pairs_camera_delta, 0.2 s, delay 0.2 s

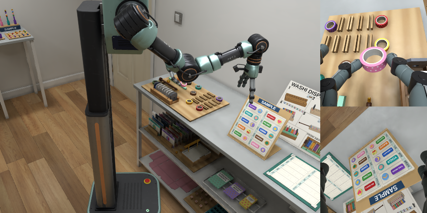R 402 -68 1299, -4 84 54, -5 -55 84, 126, tips 0 -75 146, 12 74 147, -12 74 147. L 137 -160 1745, 54 84 -5, -78 47 -42, 57, tips 0 27 151, 12 -71 147, -12 -24 150. Base. Camera 943, 4 -84 -55

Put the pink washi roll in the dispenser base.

R: position x=+0 y=+0 z=+0 rotation rx=+0.1 ry=+0.0 rz=-0.1 | L: position x=-15 y=+10 z=-16 rotation rx=+13.0 ry=-4.6 rz=+11.6 grip=-15 thumb thumb_x=+0 thumb_y=-5 thumb_z=-1 middle middle_x=+1 middle_y=+8 middle_z=-1 | base forward=+0 left=+0 turn_left=+0.0
